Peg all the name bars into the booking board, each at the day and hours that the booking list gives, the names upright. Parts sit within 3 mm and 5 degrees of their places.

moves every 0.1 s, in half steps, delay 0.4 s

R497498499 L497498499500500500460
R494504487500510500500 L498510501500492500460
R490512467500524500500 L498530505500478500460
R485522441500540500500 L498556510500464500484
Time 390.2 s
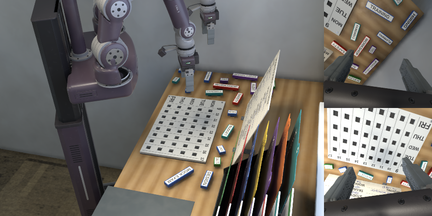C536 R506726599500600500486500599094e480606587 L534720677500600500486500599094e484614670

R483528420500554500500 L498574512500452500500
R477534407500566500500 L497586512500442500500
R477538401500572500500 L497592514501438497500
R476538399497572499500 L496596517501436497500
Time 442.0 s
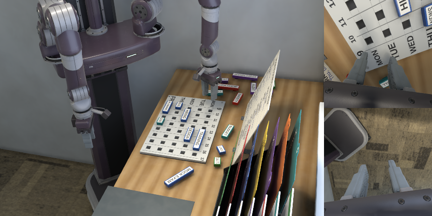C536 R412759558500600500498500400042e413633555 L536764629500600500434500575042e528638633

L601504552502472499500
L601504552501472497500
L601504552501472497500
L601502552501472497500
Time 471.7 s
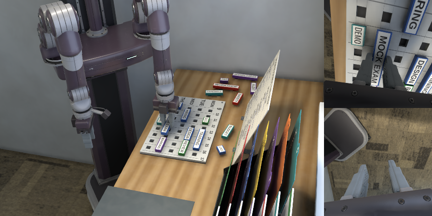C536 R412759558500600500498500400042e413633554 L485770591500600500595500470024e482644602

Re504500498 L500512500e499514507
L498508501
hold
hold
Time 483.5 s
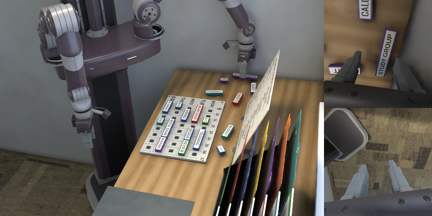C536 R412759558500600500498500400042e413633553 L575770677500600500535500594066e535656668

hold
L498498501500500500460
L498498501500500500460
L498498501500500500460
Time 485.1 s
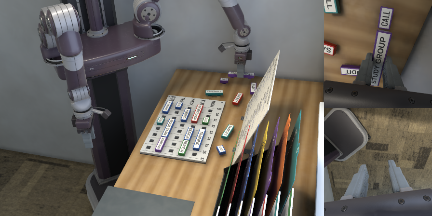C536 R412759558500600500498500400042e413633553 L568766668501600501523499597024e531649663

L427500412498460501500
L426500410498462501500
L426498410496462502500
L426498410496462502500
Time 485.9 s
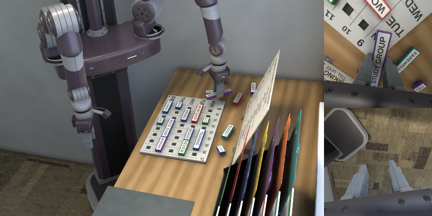C536 R412759558500600500498500400042e414633553 L538765630501600501467499594024e517642637

L428498409496460502500
L426500410498460501500
L426498410498462501500
L428498409496462502500
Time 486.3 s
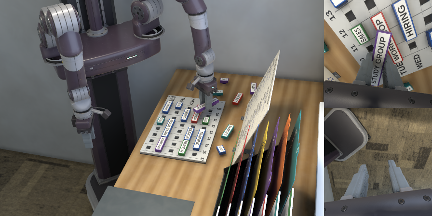C536 R412759558500600500498500400042e414633553 L523765611501600501441499581024e508641623

L428498409497460503500
L430500413499460503500
L439508424498466501500
L450516441498474501500
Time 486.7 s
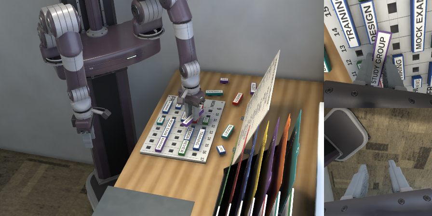C536 R412759558500600500498500400042e414633553 L508765592501600501421500561024e496642611

L469520463498484501500
L485522480498492501500
L494514492
hold
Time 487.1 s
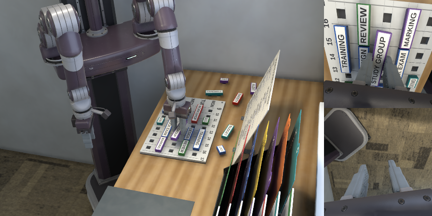C536 R412759558500600500498500400042e414633553 L494766574501600501407500537024e486645602

hold
hold
L499506498
L498514496
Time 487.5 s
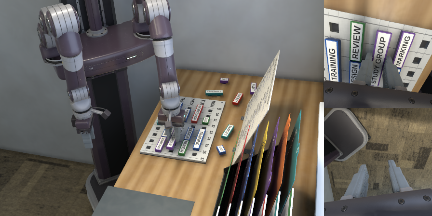C536 R412759558500600500498500400042e414633553 L490770568500600501405500530024e483650598

L499516498
L500512500
L499512503
L499510503
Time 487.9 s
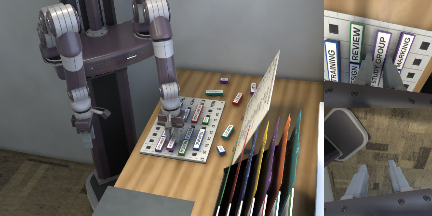C536 R412759558500600500498500400042e414633553 L490771568500600500405500530024e483651598

L499506503
hold
hold
L500498500500500500500
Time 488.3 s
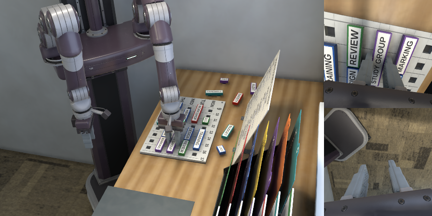C536 R412759558500600500498500400042e414633553 L490775567500600500405500530024e483654596

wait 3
L498498501500500500511
hold
L499500503
hold
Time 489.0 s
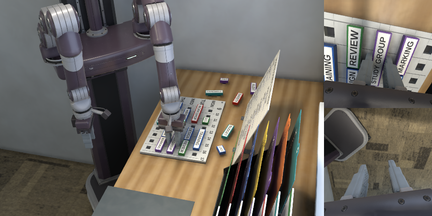C536 R412759558500600500498500400042e414633553 L490775567500600500405500530024e483654596

L502492504
L504472505
L514460507
L535462511502504499500
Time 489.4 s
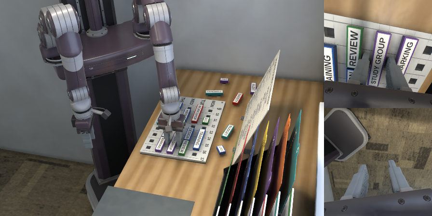C536 R412759558500600500498500400042e414633553 L490775567500600500405500530035e483654596

L560472518502506499507
L586486522500508500500
L601496526500510500500
L606500528500512500500
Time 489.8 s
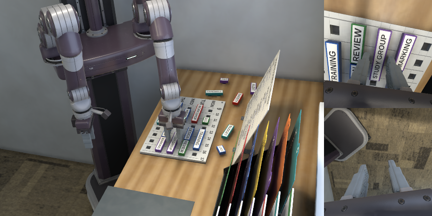C536 R412759558500600500498500400042e414633553 L491770568500600500405500530035e484650598

L607498530500512500500
L607498530501510497500
L603498527501510497500
L596500526501510497500
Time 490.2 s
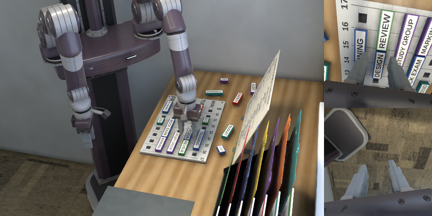C536 R412759558500600500498500400042e414633553 L508767572500600500407500536042e494648602

L584502523499510498500
L562506517499508498500
L538506512
L516504506501502497500
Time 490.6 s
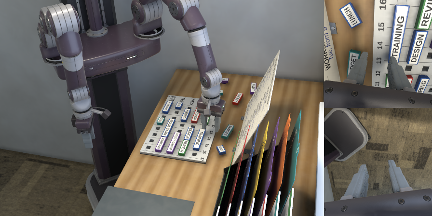C536 R412759558500600500498500400042e414633553 L530767577499600500410499543042e508650606

hold
hold
hold
L499520498
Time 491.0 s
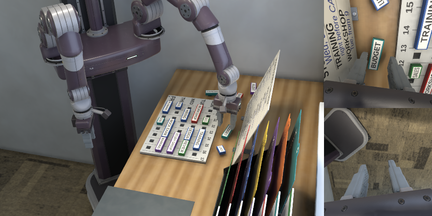C536 R412759558500600500498500400042e414633553 L544768581499600500412499547042e516653610

L499538498
L499538498
L500526500
L498512501
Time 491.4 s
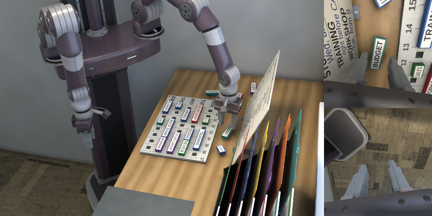C536 R412759558500600500498500400042e414633553 L544768581500600500412500548042e516654609

hold
hold
L499498503498500501460
L499498503498500501460
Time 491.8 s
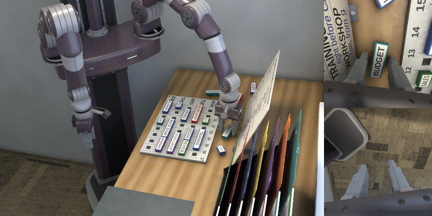C536 R412759558500600500498500400042e414633553 L544776581500600501412500548042e517660608

L498498501500500500472
hold
L498494501
L497476503
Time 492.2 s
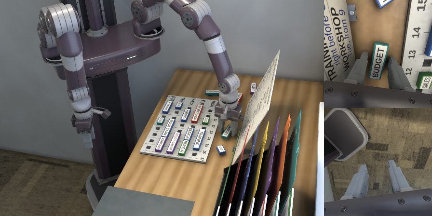C536 R412759558500600500498500400042e414633553 L544776581500600500412500548028e517660608

L495458509
L488452527500496500500
L477454547500492500500
L465470570500488500500
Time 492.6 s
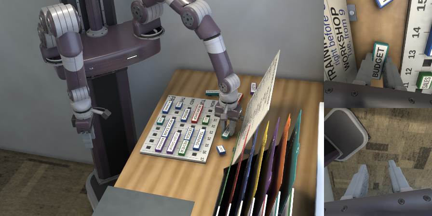C536 R412759558500600500498500400042e414633553 L544776581500600500412500548024e517660608

L459484585501484502500e484464544
L455494593503484501500
L455498592503484501500
L460508578503486501500
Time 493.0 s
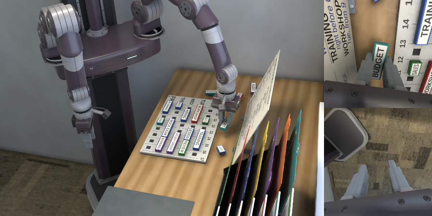C536 R412759558500600500498500400042e414633553 L542767586500600499411501546024e515650612

L470516561501490502500
L480522539500494500500
L490522522
L495514509502498499500
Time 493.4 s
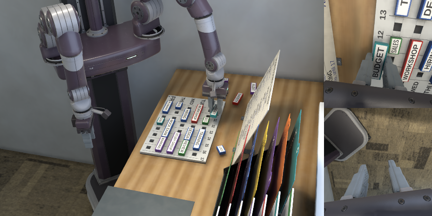C536 R412759558500600500498500400042e414633553 L533765604500600499406500535024e512643621

L497504503
hold
hold
hold
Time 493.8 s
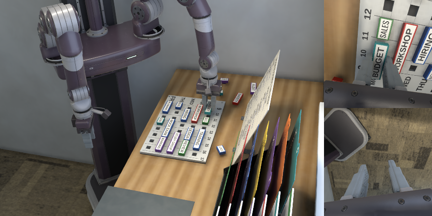C536 R412759558500600500498500400042e414633553 L529770613500600500405500530024e513645625

L500506500
L499514498
L499516498
L498512501
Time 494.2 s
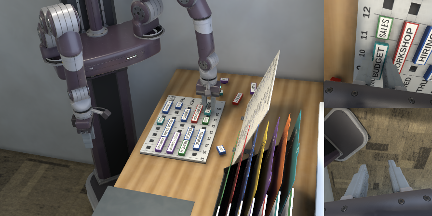C536 R412759558500600500498500400042e414633553 L528770613500600500405500530024e513646624

L499510503
L499510503
L498506501
hold
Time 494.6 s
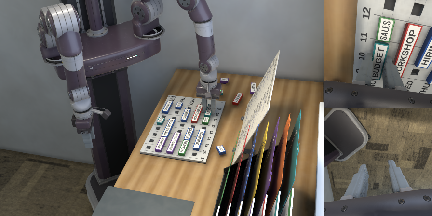C536 R412759558500600500498500400042e414633553 L529773613500600500405500530024e514648623

hold
L498498501
hold
hold
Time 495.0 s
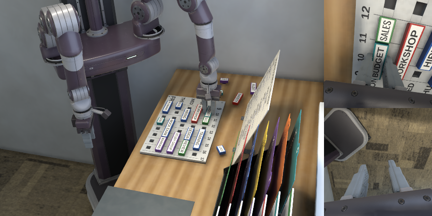C536 R412759558500600500498500400042e414633553 L529775613500600500405500530024e515650623

hold
L499498503500500500511
hold
hold
hold
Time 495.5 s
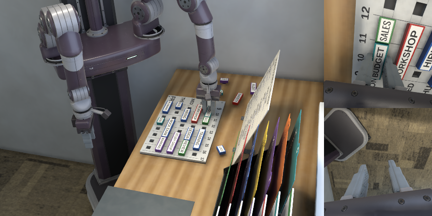C536 R412759558500600500498500400042e414633553 L529775613500600500405500530024e515650623

L500492500
L501472502
L508460509500502500500
L527460521500504500500
L546472535500506500507
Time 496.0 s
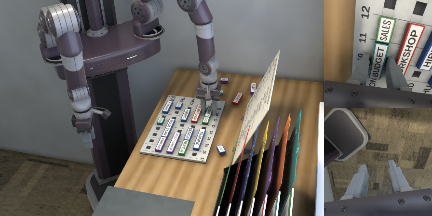C536 R412759558500600500498500400042e414633553 L529775613500600500405500530035e515650623

L566486546500508500500
L578496554500510500500
L584498557500510500500
L580500559502510499500
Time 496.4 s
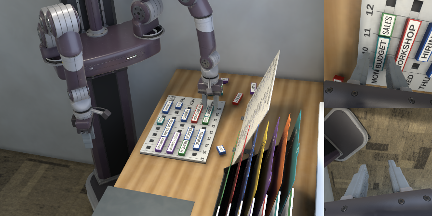C536 R412759558500600500498500400042e414633553 L531768615500600500405500531035e515644626

L573500553502510499500
L561500545502510499500
L546504535501508497500
L529506522
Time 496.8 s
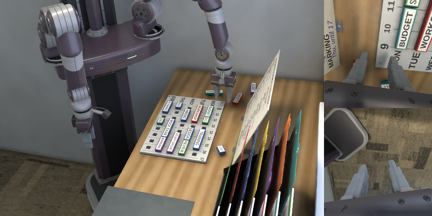C536 R412759558500600500498500400042e414633553 L549767627499600499408500538042e525646638

L513504510
L502500504
L498498501500500500500
hold
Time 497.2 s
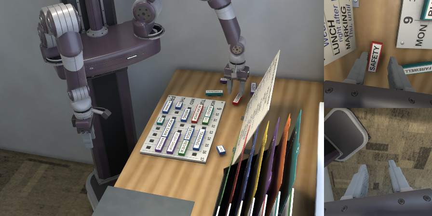C536 R412759558500600500498500400042e414633553 L560768635499600500410500544042e529648642

hold
L498520501
L498538501
L498538501
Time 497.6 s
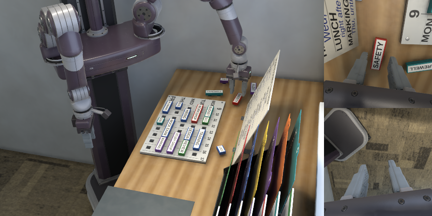C536 R412759558500600500498500400042e414633553 L562768636500600500410500544042e530649643

L498524501
L498510501
hold
L498498501
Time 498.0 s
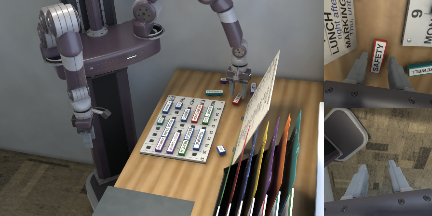C536 R412759558500600500498500400042e414633553 L562773636499600500410499544042e531653643

L496498502499500498460
L498498501500500500460
L498498501500500500460
L498498501500500500490
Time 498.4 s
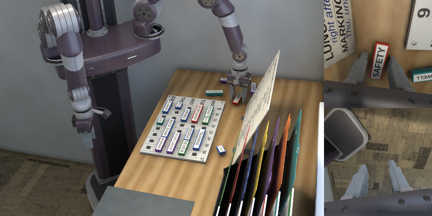C536 R412759558500600500498500400042e414633553 L562776636500600500410500544042e532656642

L496494502500500500490
L496476500500500500490
L490458498
L470452491
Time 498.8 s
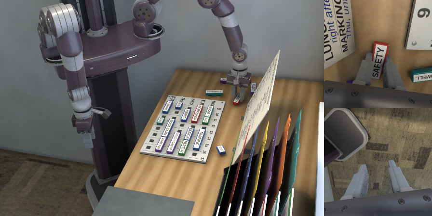C536 R412759558500600500498500400042e414633553 L562776636500600500410500544024e532656642

L445456484500498500500
L422468477500494500500
L405484471500494500500
L395494469501494502500e452480470
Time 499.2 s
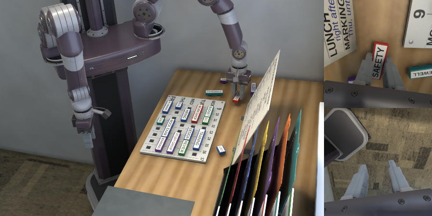C536 R412759558500600500498500400042e414633553 L561772636500600500410500544024e531652642

L394498467499494503500e448486470
Re501500502 L394498467498494501500e451486467
L393498470498492501500e450490465
L393500470499492503500e442494466
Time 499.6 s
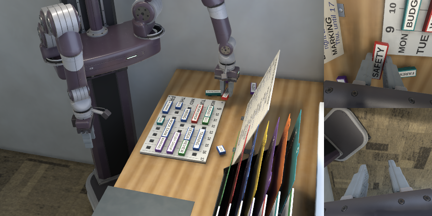C536 R412759558500600500498500400042e414633553 L547765631501600500409501541024e523643639

L395500469501494502500e435496465
Re501500502 L397498468501494502500e440496452
Re498500501 L400498471500494500500e446496441
L415506474500494500500e445506450
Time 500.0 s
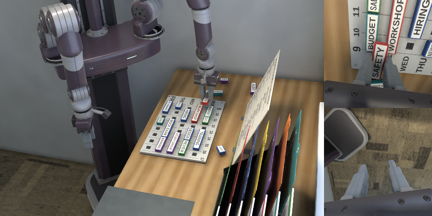C536 R412759558500600500498500400042e414633553 L525765624501600500407501537024e512640632

L433514477e451516462
L458522488497498503500e478524468
L478524494e493524479
L491514500e500516489
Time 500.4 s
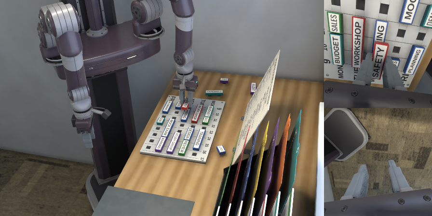C536 R412759558500600500498500400042e414633553 L503766618501600501405501532024e501638619

Le498506496
hold
hold
L500508500
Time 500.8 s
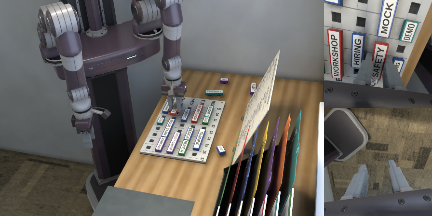C536 R412759558500600500498500400042e413633554 L493770614500600500405500530024e494643612

L499516498
L499516498
L498514501
L499512503
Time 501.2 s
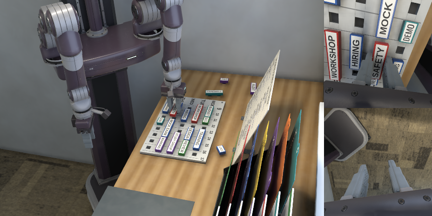C536 R412759558500600500498500400042e413633554 L493770614500600500405500530024e494643612

L499512503
hold
hold
L501498502
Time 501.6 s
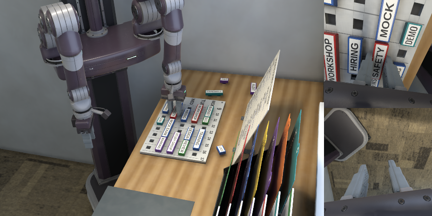C536 R412759558500600500498500400042e413633554 L493774614500600500405500530024e494647611

hold
hold
L498500501
L498500501500500500511
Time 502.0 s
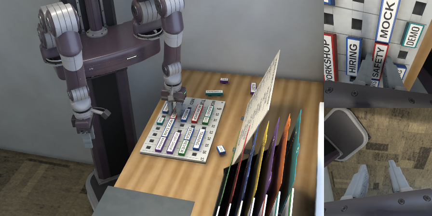C536 R412759558500600500498500400042e413633554 L493775614500600500405500530024e494648610

hold
hold
hold
L499496503
